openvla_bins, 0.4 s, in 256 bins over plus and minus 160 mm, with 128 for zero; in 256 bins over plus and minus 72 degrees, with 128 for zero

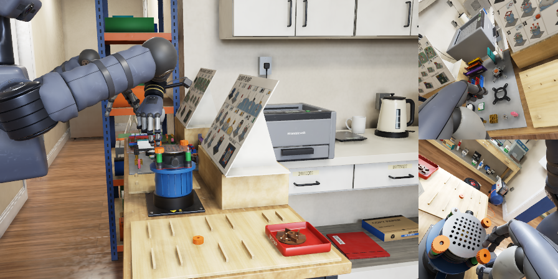R -159 2 1250, 1 99 16, -7 16 -98, 30, tips 16 24 124, 24 70 125, 7 70 126, -10 40 66, -21 39 60. L -319 -99 1527, 1 98 20, -85 12 -52, 96, tips 15 12 123, 21 -106 124, 4 -106 125, -13 -107 122, -28 -104 102. Base. Camera 446, -1 -98 -20

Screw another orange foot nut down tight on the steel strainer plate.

128 128 127 128 128 128 57 127 131 128 128 124 128 128 123 128 128 128 128 128 128 128 128 128 128 128 128 128 255 128 128 128 128 128 128 128 128 128 128 128 128 128 128 128 128 128 128
